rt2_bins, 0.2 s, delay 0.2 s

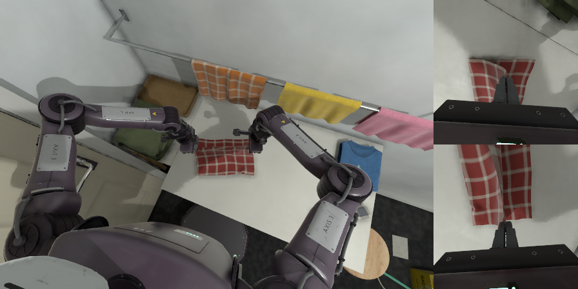R 508 -134 117, -5 14 -99, 98 22 -2, 2. L 450 124 117, 1 -11 -99, 98 22 -2, 2. Base. Camera 218 -125 988, 29 16 -94, 24 -97 -9

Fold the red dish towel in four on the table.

0 138 131 109 126 132 126 253 139 131 109 128 133 128 246 128 128 128
